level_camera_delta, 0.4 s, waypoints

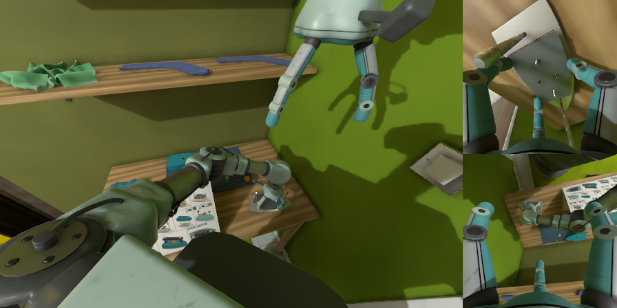R 129 124 251, 0 100 0, -91 0 42, 142, tips 0 -82 147, 71 41 147, -71 41 147. L 185 708 384, -1 100 0, -5 0 100, 92, tips 0 55 147, 48 -27 146, -44 -29 147. Base. Camera 743, 0 70 72, 100 0 0

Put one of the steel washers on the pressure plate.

R500500500500500500500 L499401500500500500499t500500500i500500500m497502500 B500500500
